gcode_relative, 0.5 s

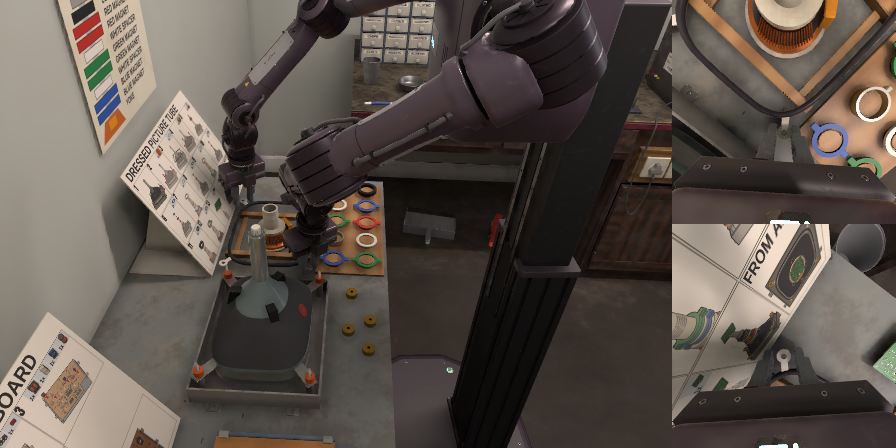R 523 -370 25, 7 -10 -99, -83 -56 0, 30. L 345 -109 25, 7 -12 -99, -83 -56 0, 19. Base. Camera 322 775 834, -3 -79 -61, -100 3 2

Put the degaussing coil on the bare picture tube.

T1 G91 G1 X0.7 Y-0.1 Z0.7 A0.2 B0.1 C0.0 S12.4
T2 G91 G1 X0.3 Y-0.1 Z0.1 A0.0 B0.0 C0.0 S12.4
